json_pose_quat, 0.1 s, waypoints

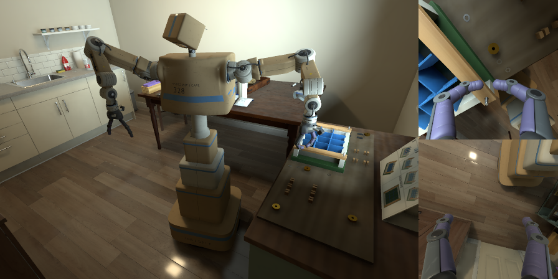R 296 -367 148, 0 0 -100, 0 100 0, 126, tips 0 -74 146, 0 74 147. L 188 610 108, -1 0 -100, 67 -75 -1, 15, tips 0 16 130, 0 -16 131. Base. Camera 1204 469 713, -82 -28 -49, -29 96 -6
{"right": {"position": [0.296, -0.367, 0.148], "rotation": [0.001, 0.000, -1.000, 0.000], "gripper": 0.126, "thumb": [0.000, -0.074, 0.146], "index": [0.000, 0.074, 0.147]}, "left": {"position": [0.188, 0.610, 0.108], "rotation": [0.002, -0.934, -0.356, 0.002], "gripper": 0.015, "thumb": [0.000, 0.016, 0.130], "index": [0.000, -0.016, 0.131]}, "base": [0.000, 0.000, 0.000]}

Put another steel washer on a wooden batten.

{"right": {"position": [0.295, -0.367, 0.148], "rotation": [0.001, 0.000, -1.000, -0.001]}, "left": {"position": [0.208, 0.599, 0.097], "rotation": [0.003, -0.954, -0.300, 0.002]}, "base": [0.001, 0.000, 0.000]}
